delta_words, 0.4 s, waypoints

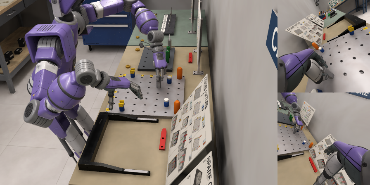R -94 680 977, 16 98 8, 88 -17 44, 96, tips 15 -12 123, 21 106 124, 4 106 125, -13 107 122. L 62 860 1435, 0 100 0, -22 0 98, 15, tips 15 -32 124, 25 -62 125, 7 -62 125, -10 -42 57. Base. Camera 924, -3 55 83, 100 6 0

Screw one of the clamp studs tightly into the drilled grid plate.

R right 0t500500500i500500500m500500500r500500500 L left 1 up 1 cw 32 close 14t505472488i496516494m499515493r500499499 B500500500
